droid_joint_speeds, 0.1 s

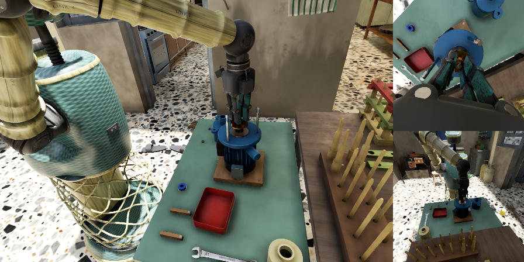R joints 141 6 44 93 -33 -65 90, 715 80 232, 0 0 -100, 64 77 0, 18. Torso joints 448. Camera 891 -493 597, -42 71 -57, 89 43 -13

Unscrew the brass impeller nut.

[0.24, -0.26, -0.41, 0.01, 0.57, 0.19, 1.62, 0.84, -0.003]
